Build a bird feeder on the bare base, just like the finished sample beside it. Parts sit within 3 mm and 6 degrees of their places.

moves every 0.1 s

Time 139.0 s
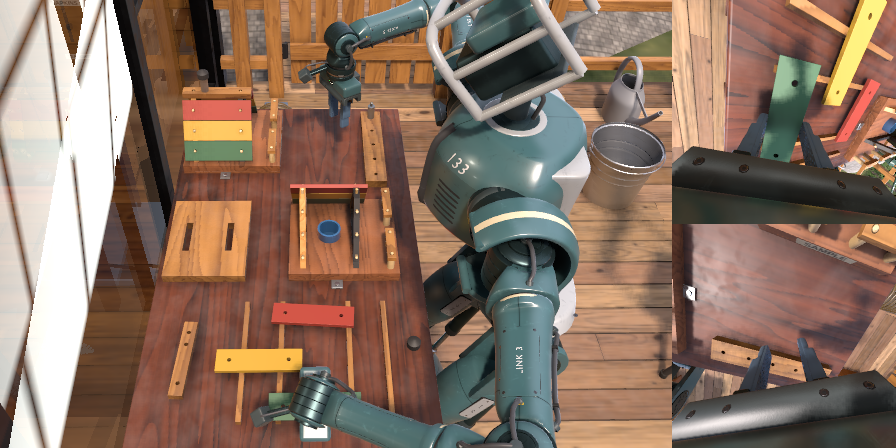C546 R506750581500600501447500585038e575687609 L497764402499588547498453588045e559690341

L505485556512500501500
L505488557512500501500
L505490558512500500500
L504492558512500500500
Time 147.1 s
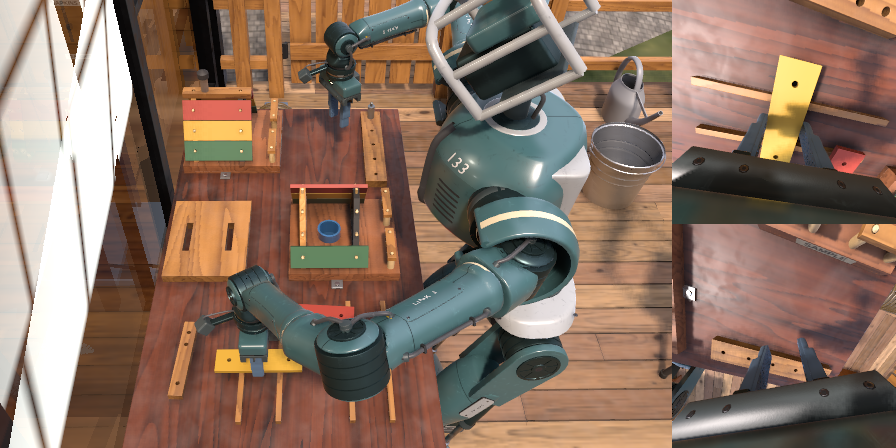C546 R506750581500600501447500585038e575687609 L470770424501600500498500600045e509681371

hold
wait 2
L501491502501500500500
L503482506504500500500
L509478516509500501500
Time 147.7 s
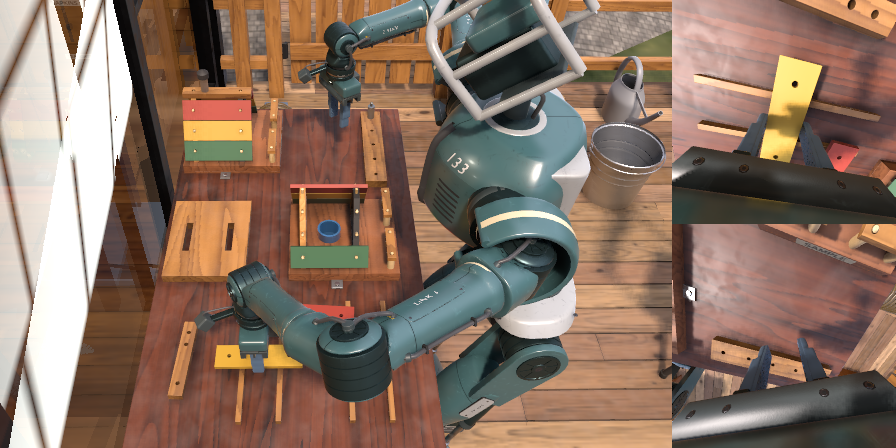C546 R506750581500600501447500585038e575687609 L470767426501600503498497600045e510680370

L516479525515500501500
L519481531517500500500e513498485
L521483533518500500500e511500488
L522485534518500500500
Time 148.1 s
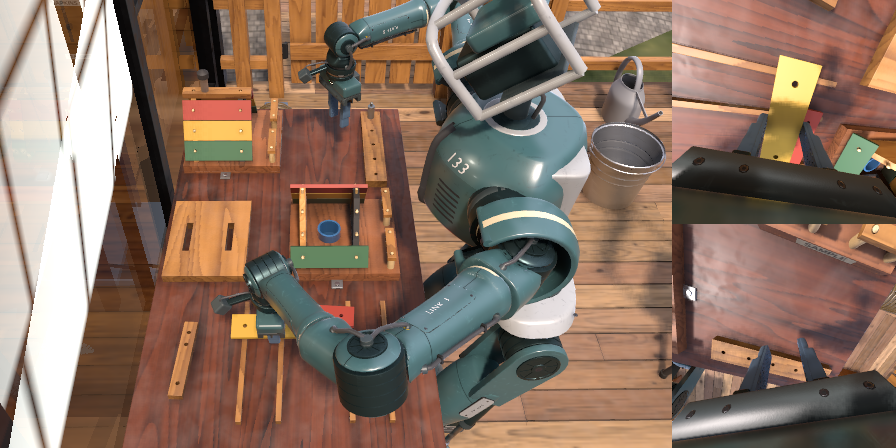C546 R506750581500600501447500585038e575687609 L478758438500597526498474597045e515679364

L522486535519500500500
L522487535518500500500
L522487535518500501500
L522487535518500501500
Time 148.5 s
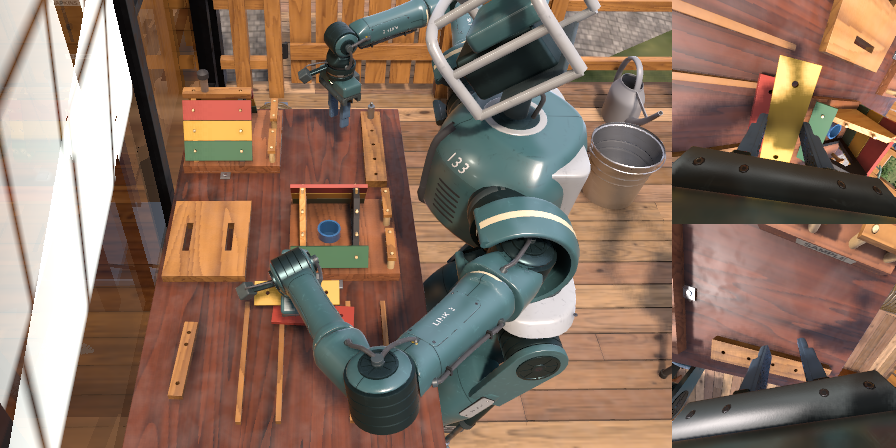C546 R506750581500600501447500585038e575687609 L488752453499586551498449586045e518683360

L521487535519500500500
L521489536518500500500e499509499
L521490536518501501500e496510503
L519493535517501501500
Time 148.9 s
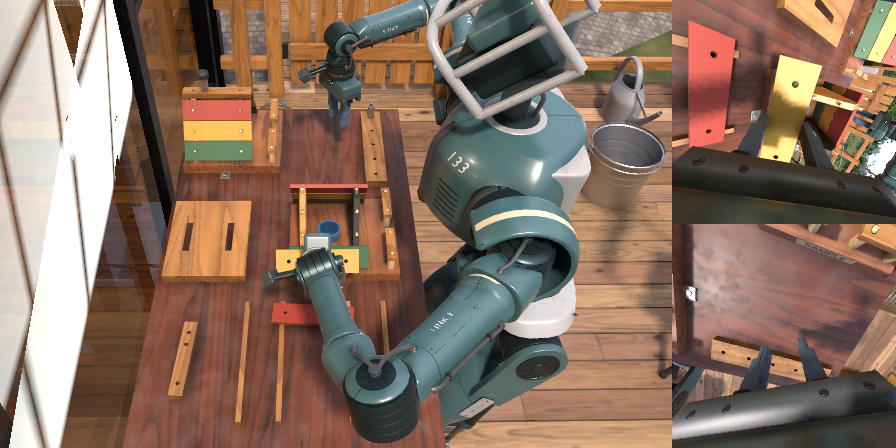C546 R506750581500600501447500585038e575687609 L497747469498569572499428569045e518687361

L515496533516500500500
L510500529513500500500
L505504523508500500500
L502506516504500500500
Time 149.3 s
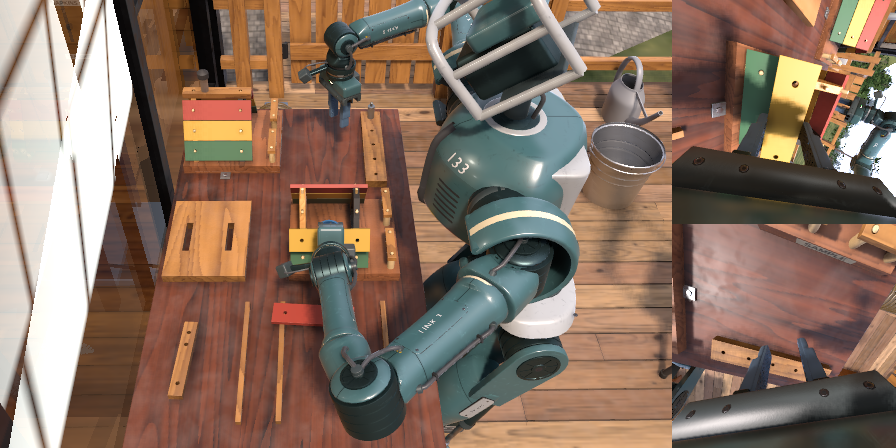C546 R506750581500600501447500585038e575687609 L501747481498555584499416555045e514694365

L500507512
L499504506e495502506
L500501502e497497503
hold
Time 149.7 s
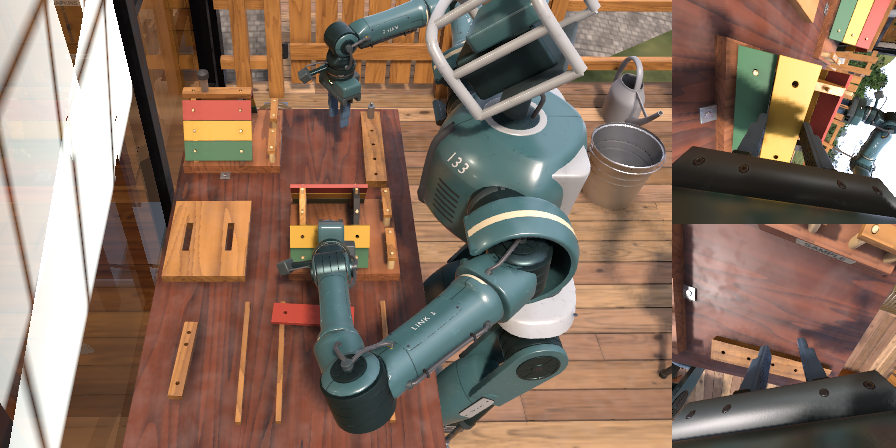C546 R506750581500600501447500585038e575687609 L501749485498554584499416554045e511696368

hold
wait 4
L499501501
L499502502
L500503504
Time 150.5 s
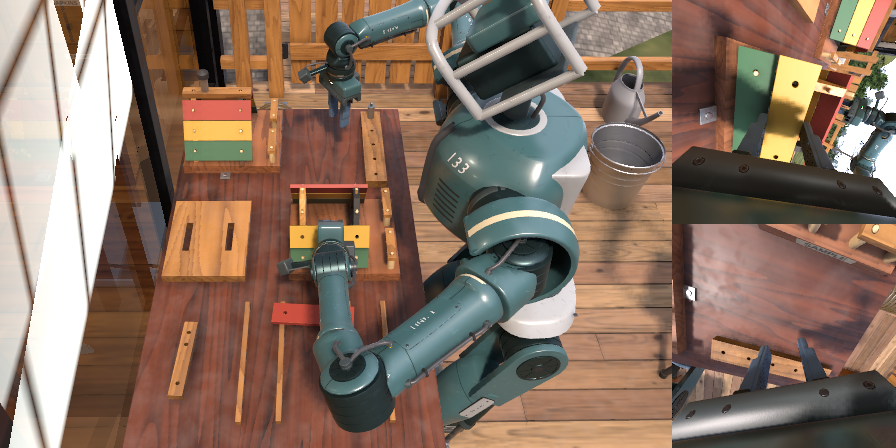C546 R506750581500600501447500585038e575687609 L501750485498554584499416554045e511696368

L500503505
L500503505
L500503505
L500502504
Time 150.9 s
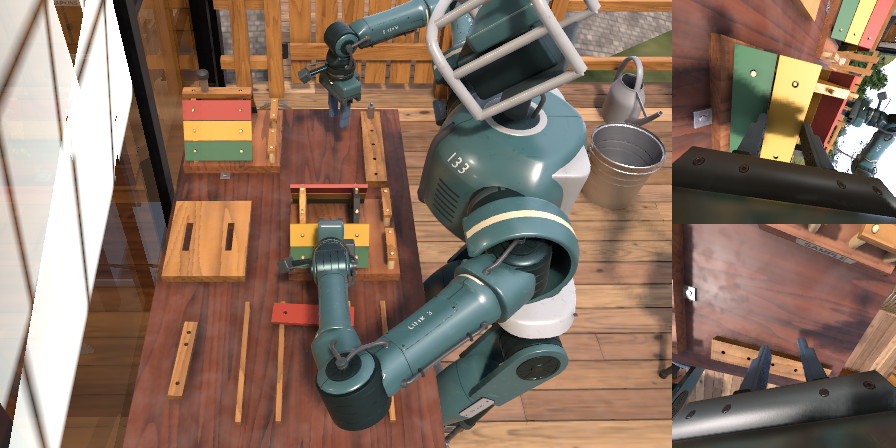C546 R506750581500600501447500585038e575687609 L501751487498554584499416554045e510698370

L500501502
hold
hold
L500500500500500500510
L500500500500500500507
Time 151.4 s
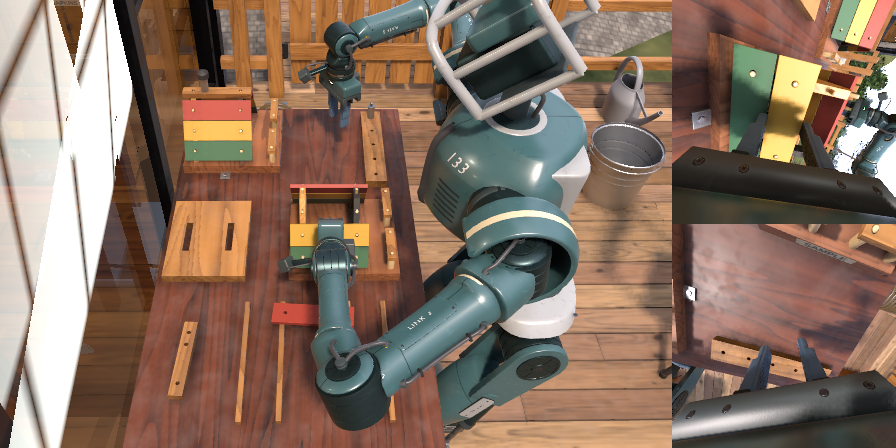C546 R506750581500600501447500585038e575687609 L501751488498554584499416554051e510699370

hold
hold
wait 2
L500496492499500500500
L500492483497500500510
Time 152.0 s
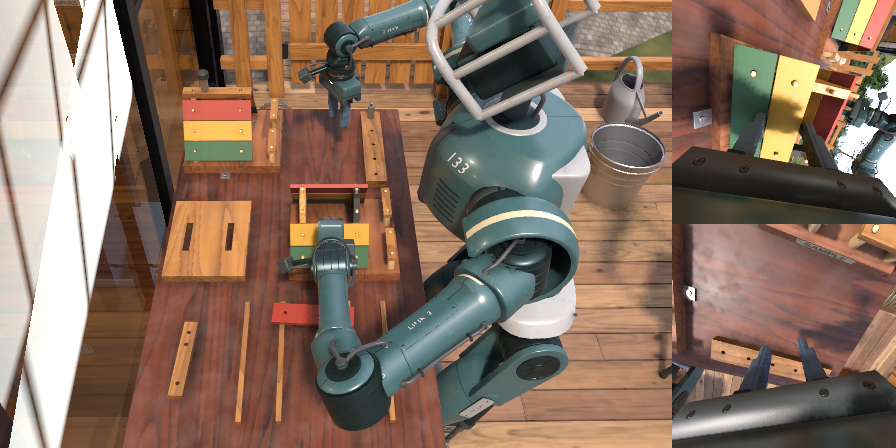C546 R506750581500600500447500585038e575687609 L501751486498554584499416554052e510698369

L499494478491501501500e505475491
L498498477484501500500
L496502476481501500500
L495505476480501500500
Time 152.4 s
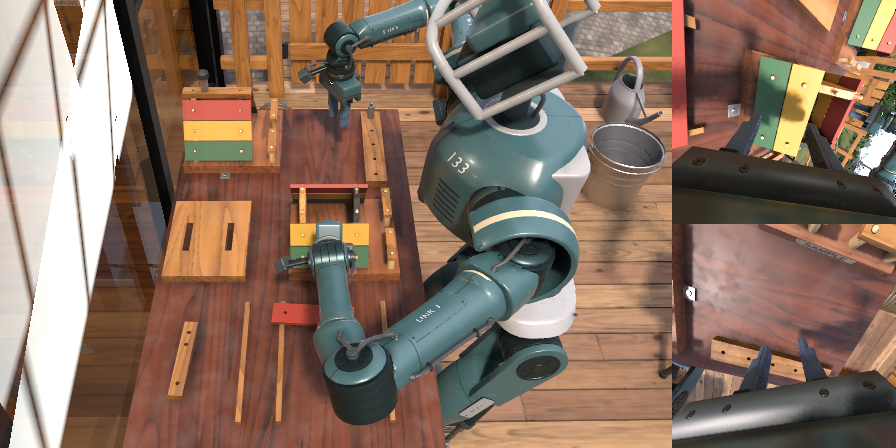C546 R506750581500600500447500585038e575687609 L500749477499570572500428570062e512687367

L495506475480501500500
L494507476481501500500
L493509476481501500500e494481511
L493510476480502500500
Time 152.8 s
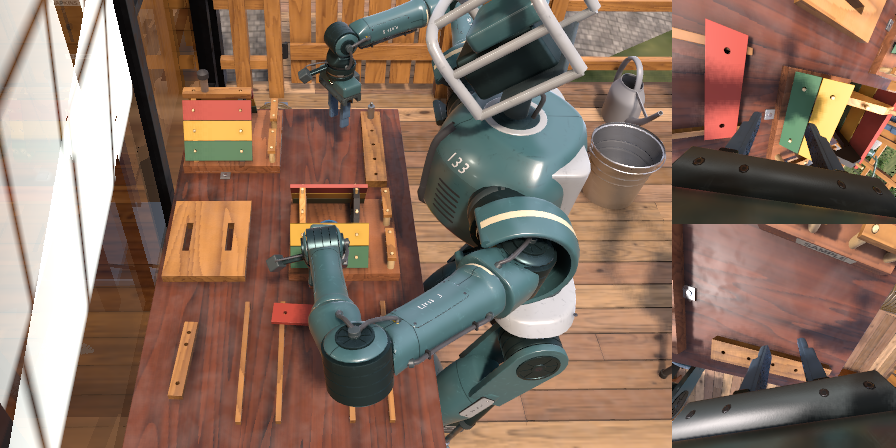C546 R506750581500600501447500585038e575687609 L498752466500587549501451587062e510679370

L494510476480502500500
L494511476480501500500
L494513478481501501500
L495515480481501501500
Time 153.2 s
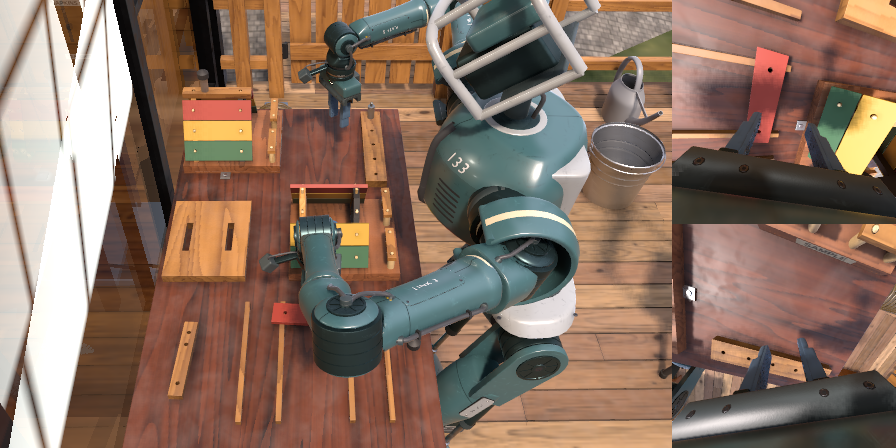C546 R506750581500600501447500585038e575687609 L495757456500598521503479598062e506674376

L496515485483501500500
L498515490486501500500
L499514495491501500500
L500512498496500500500
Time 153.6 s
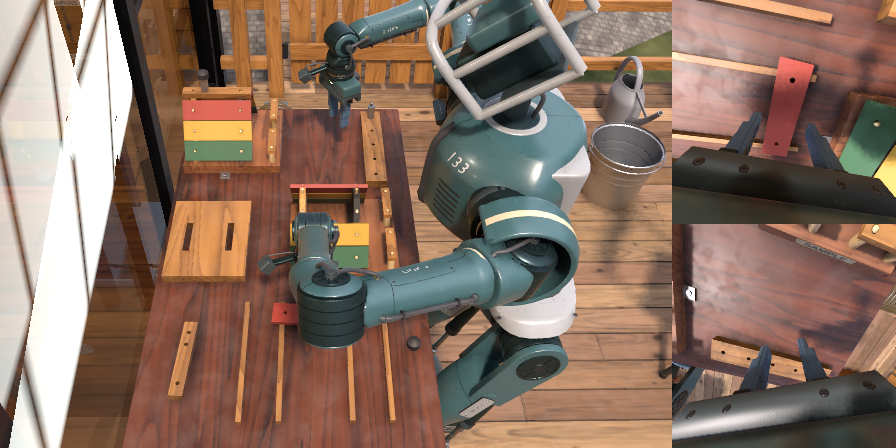C546 R506750581500600501447500585038e575687609 L494763451500600501505499600062e502673385

hold
L500502500
L500500500500500500500
hold
hold
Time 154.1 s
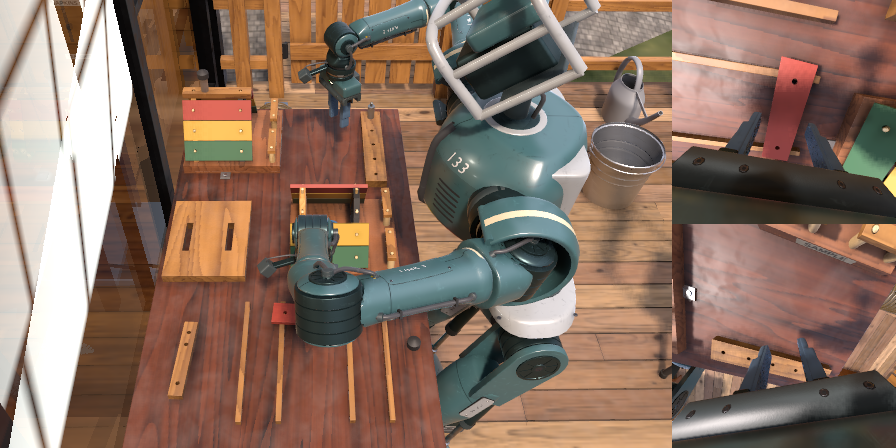C546 R506750581500600501447500585038e575687609 L494765450501600500505500600062e501674385

L500506501
L499512501e497504505
L499513500
L500509500
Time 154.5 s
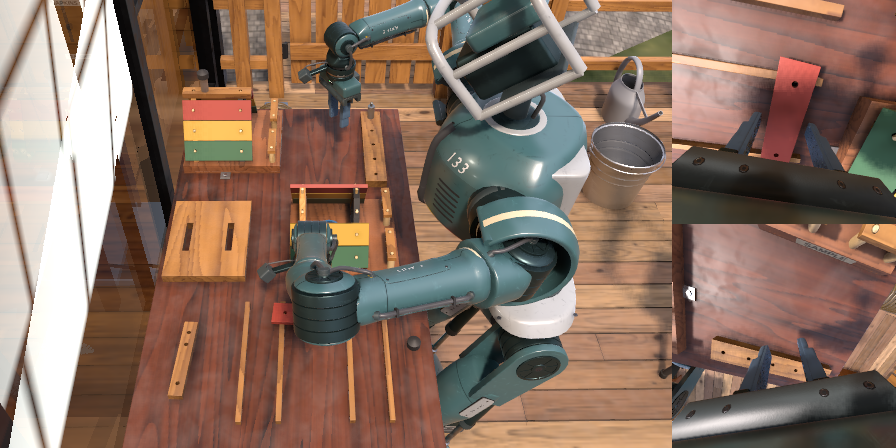C546 R506750581500600501447500585038e575687609 L494769451501600500505500600062e500676387

hold
L500501500
hold
L500500500500500500476
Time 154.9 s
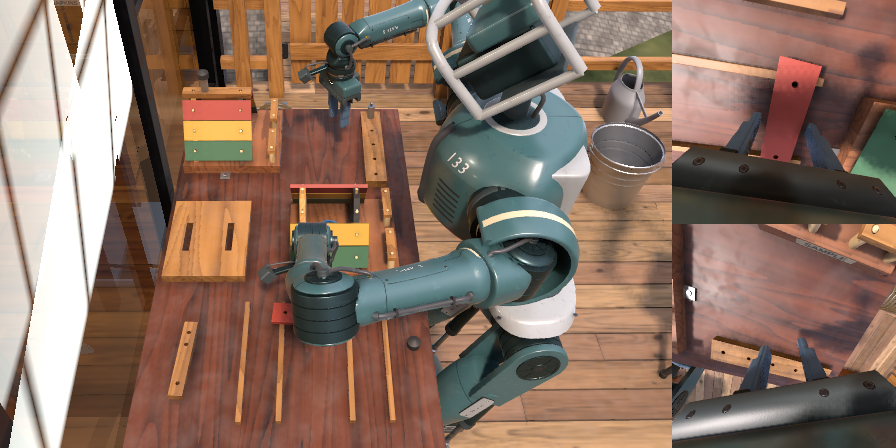C546 R506750581500600501447500585038e575687609 L494770451500600500505500600062e500676387

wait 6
L500500500500500500490
hold
hold
hold
hold
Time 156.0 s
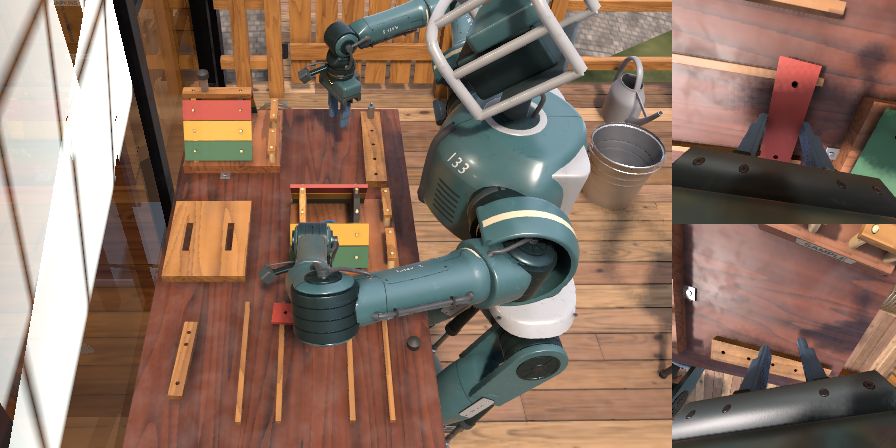C546 R506750581500600501447500585038e575687609 L494770451500600500505500600045e500676387

L500492501501500500500
L500484503504500500500
L502478507510499500500
L503477512515499500500
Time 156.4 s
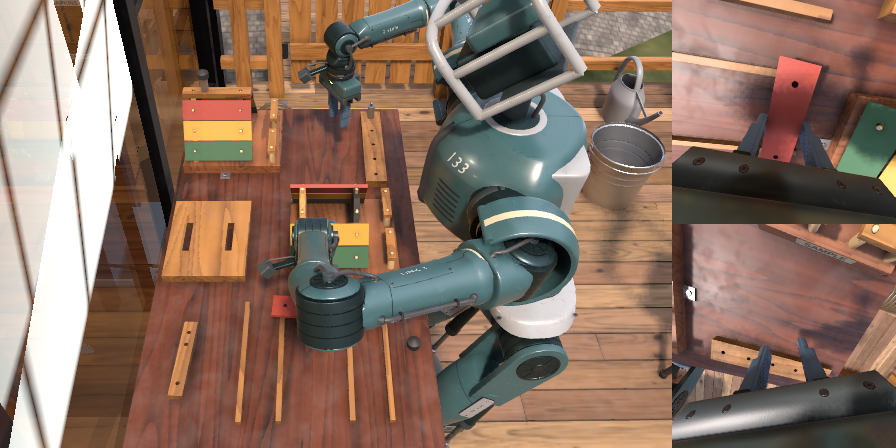C546 R506750581500600500447500585038e575687609 L494764452500600507504493600045e502674383

L504477517517499500500
L504477520518499499500
L505477521518499500500
L506478521518499500500
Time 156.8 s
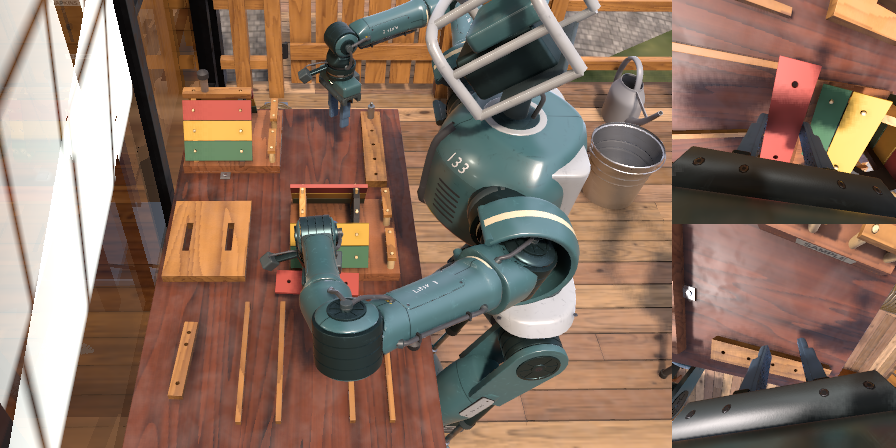C546 R506750581500600500447500585038e575687609 L496754460500595532502468595045e508676374

L505479522518499500500e509504486
L505479523518498500500
L505478523519498500500
L506479523518499500500
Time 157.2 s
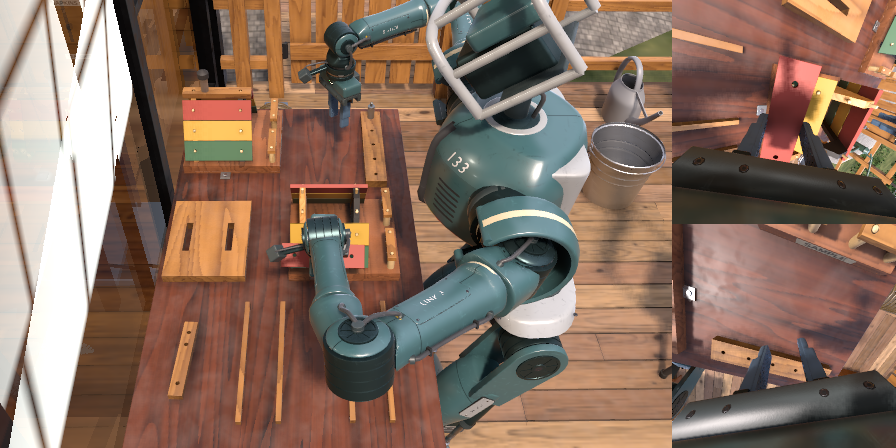C546 R506750581500600500447500585038e575687609 L498745470499582557500443582045e511678368

L506481524518499500500
L505482525518499500500
L504486525518499500500
L504490525516499500500e496514503
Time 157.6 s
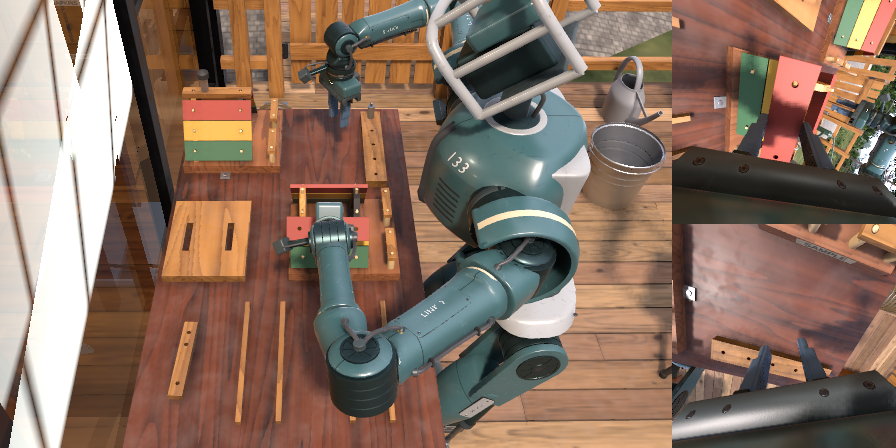C546 R506750581500600501447500585038e575687609 L500737481498565576499424565045e512684367

L503497522512500500500e493512507
L501503518508500500500e492512508
L500506514
L500507511
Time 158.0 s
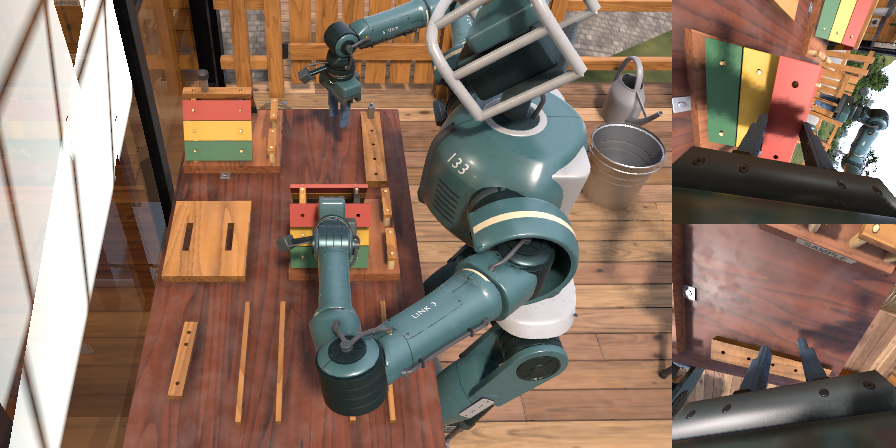C546 R506750581500600501447500585038e575687609 L501738489497554584499416554045e509689371

L499503507
L500501502501500500500
L500500500
hold
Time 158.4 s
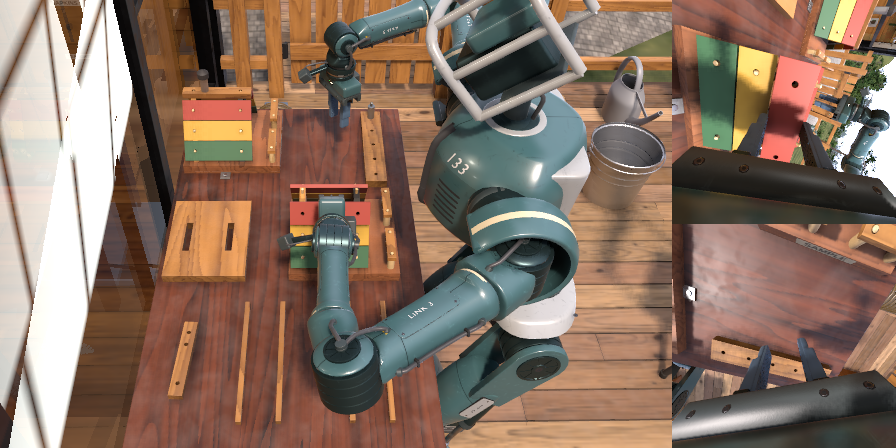C546 R506750581500600501447500585038e575687609 L501739491497554584499416554045e508691372

hold
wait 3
L499501501
L499502502
L499503504
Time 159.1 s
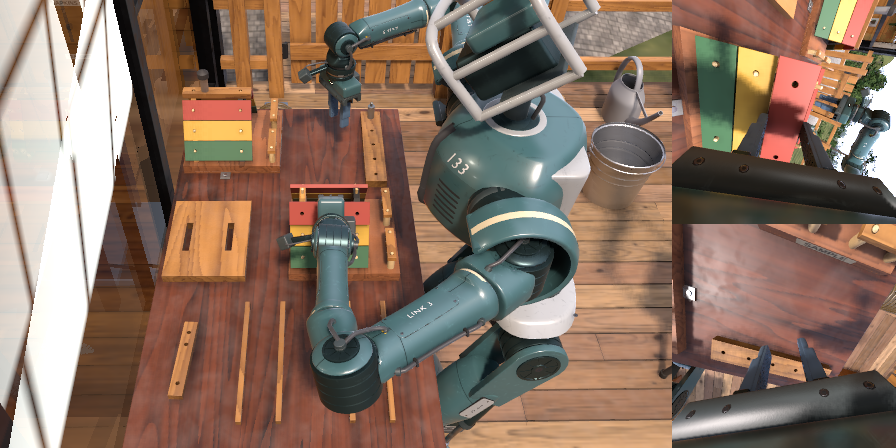C546 R506750581500600501447500585038e575687609 L501739491497554584499416554045e507691372

L500503505
L500503505
L500503505
L500502504
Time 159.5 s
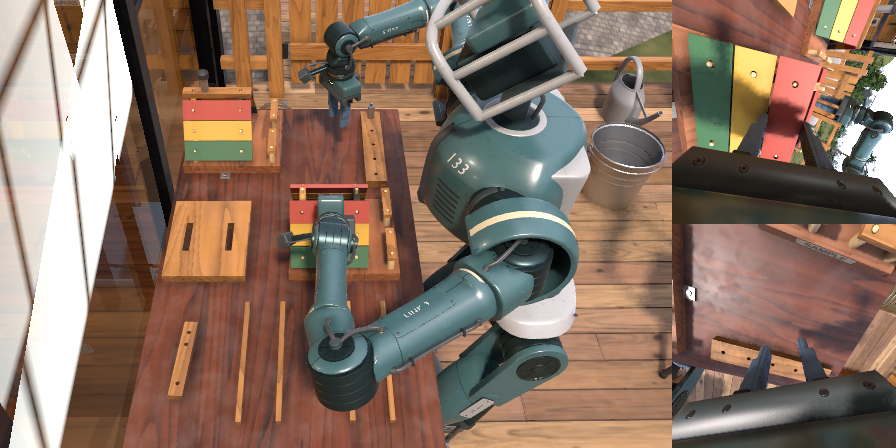C546 R506750581500600501447500585038e575687609 L501741494497554584499416554045e506694374

L500501502
hold
hold
L500500500500500500510
L500500500499500500507
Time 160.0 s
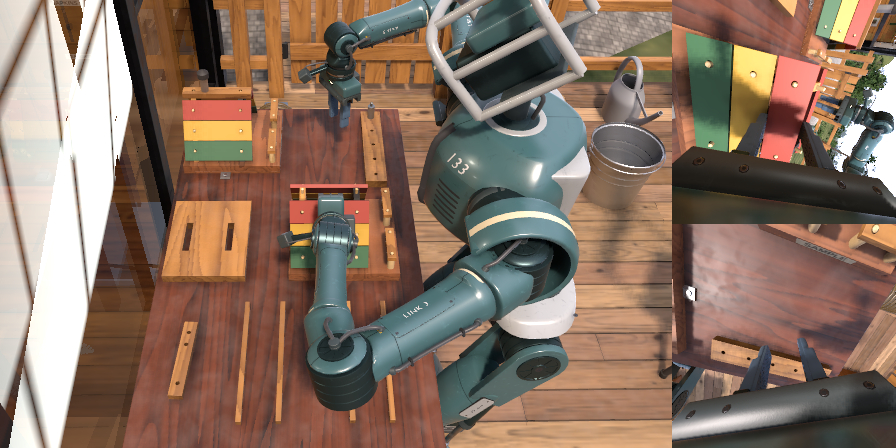C546 R506750581500600501447500585038e575687609 L501741494497554584499416554051e506694375

hold
L500500500500500500500
hold
L500500500
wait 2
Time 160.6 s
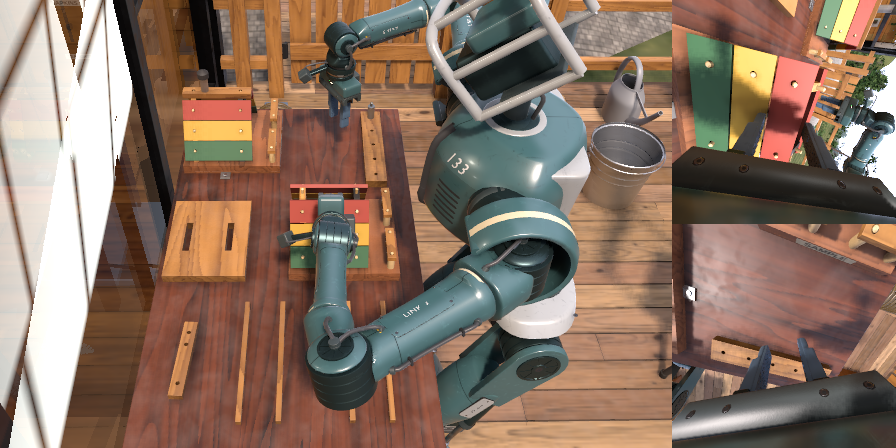C546 R506750581500600501447500585038e575687609 L501741494497554584499416554052e506694375

L499495492e503486494
L498492483499502501490e507477488
Re500498499 L493495479496506504500e509481487
L489499479495509505500e509496488
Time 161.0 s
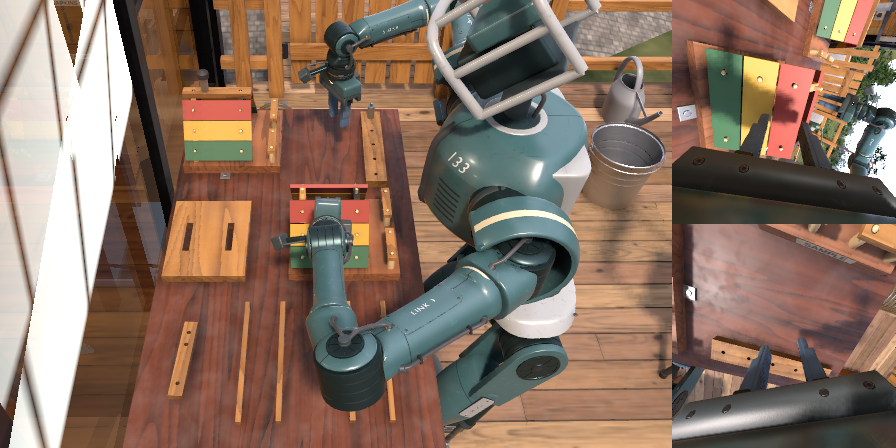C546 R506750581500600501447500585038e575687609 L498739487500557582505418557042e508688371

Re500502501 L485501479494511506500
L483504478493513507500
L480506477492515508500
L478506476492516508500
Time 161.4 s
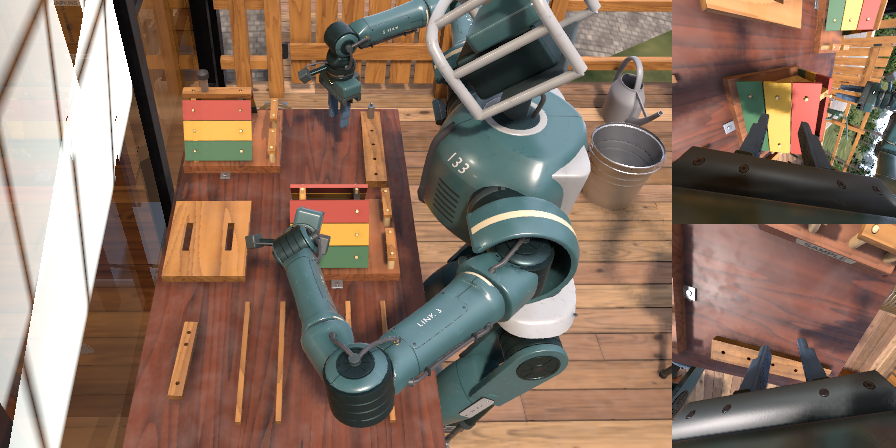C546 R506750581500600501447500585038e575687609 L491740477509566575525426562042e511691367

L478507476492516508500
L477507476491516508500
L476508477491515508500
L475508477492515508500
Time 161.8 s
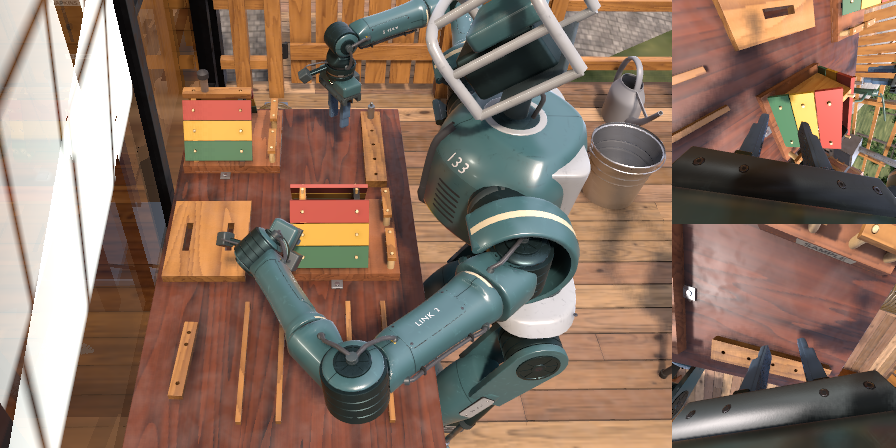C546 R506750581500600501447500585038e575687609 L481744467517576563548438562042e510691369

L476509477492515508500
L476509477492515508500
L475509477491515509500
L475508478491515509500
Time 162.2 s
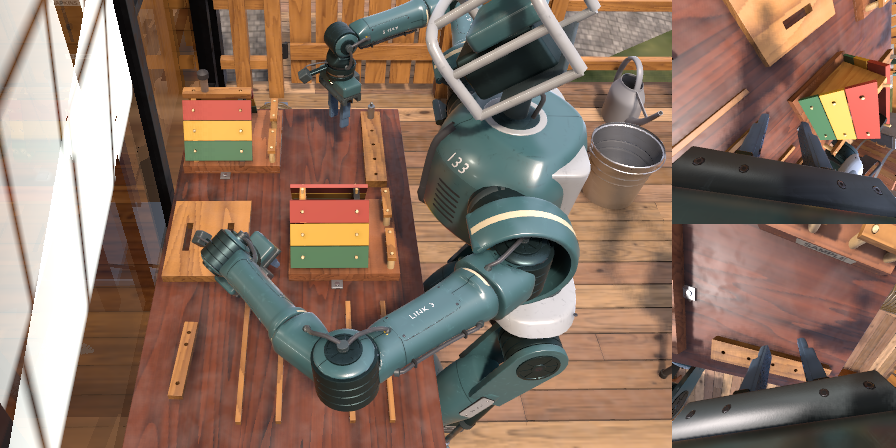C546 R506750581500600501447500585038e575687609 L470747457521585549568452555042e507691373

L474509478491515508500
L474509477492515508500
L474509477492515508500
L475509477492515508500
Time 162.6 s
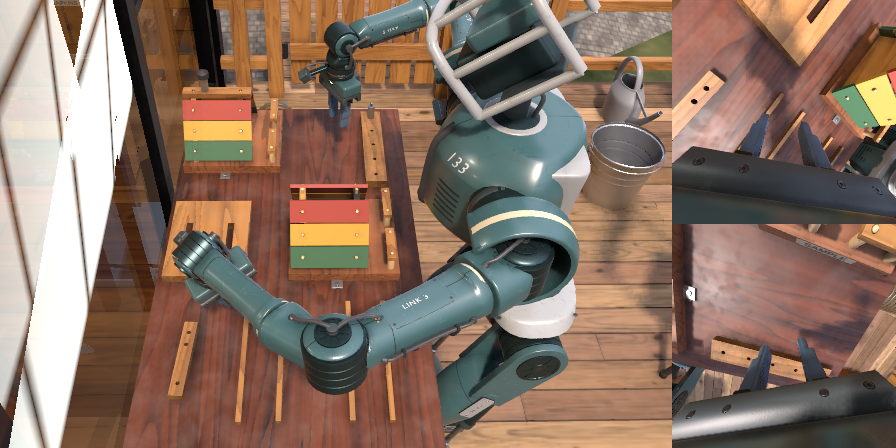C546 R506750581500600501447500585038e575687609 L459751447520592533584467543042e503690378

L475510477491515508500
L474510478491515508500
L473510478492515509500
L474510478492516509500
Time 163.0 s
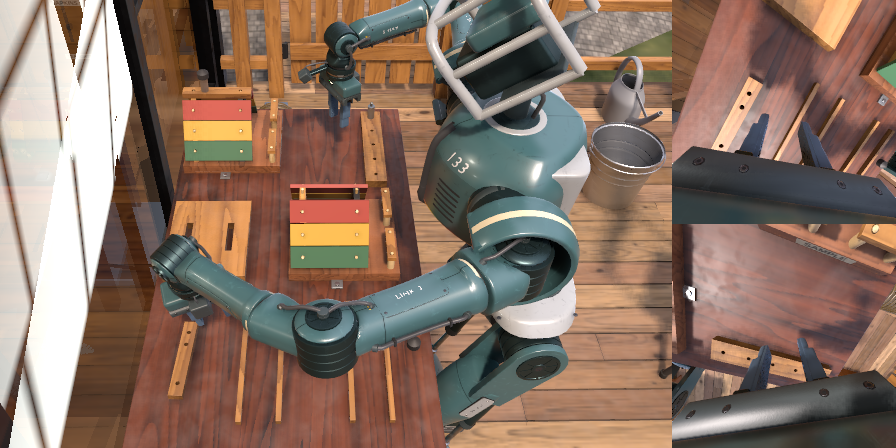C546 R506750581500600501447500585038e575687609 L449755438515597520594480528042e500690384

L475511478492515508500
L474513479492515508500
L476515480492514508500
L480516484493513507500
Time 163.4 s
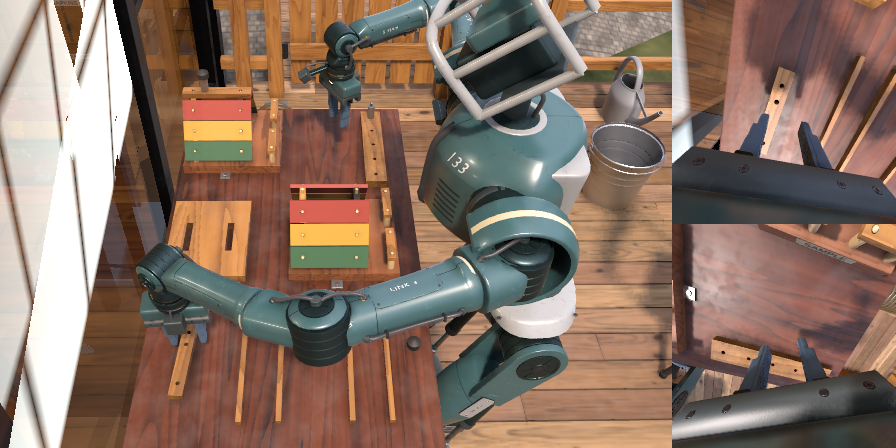C546 R506750581500600501447500585038e575687609 L437761428505600504600495505042e498691389

L486515488495510506500
L493514494497506504500
L498511498498502502500
L500506500
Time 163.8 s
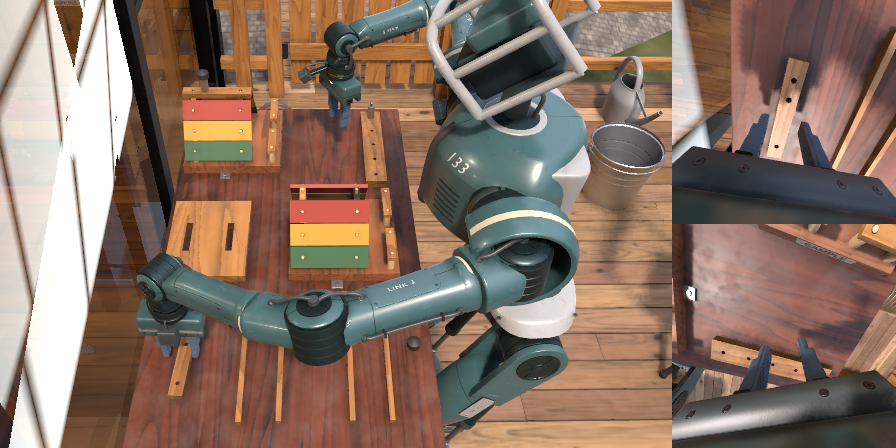C546 R506750581500600501447500585038e575687609 L434767426501600500600499497042e498693391

L500502501500500500500
L500500500
hold
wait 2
L500506500
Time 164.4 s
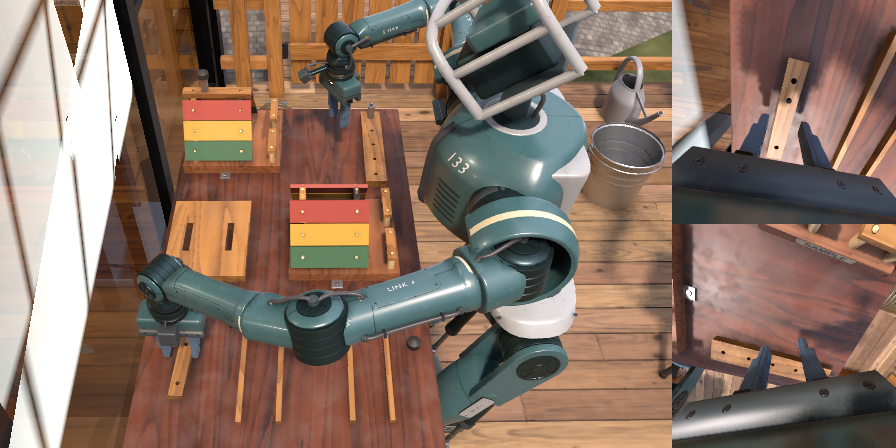C546 R506750581500600501447500585038e575687609 L434767426501600500600499497042e498694391

L500513500
L500515501
L500510501
L500505500
